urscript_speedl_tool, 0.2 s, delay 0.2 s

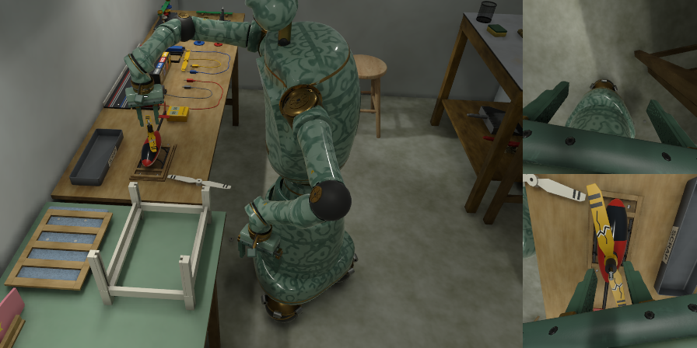R -351 845 1251, 1 100 0, -96 1 -28, 38. L 20 1102 883, 1 100 0, -88 1 47, 110. Base. Camera 1768, 1 65 76, 100 -2 0

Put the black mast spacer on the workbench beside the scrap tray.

speedl(in_tool([0.000, 0.000, 0.016, 0.00, 0.00, 0.00]), a=5) # right
rq_move(167) # right
speedl(in_tool([0.000, 0.000, 0.000, 0.00, 0.00, 0.00]), a=5) # left
rq_move(1) # left
set_base([0.000, 0.000, 0.00])
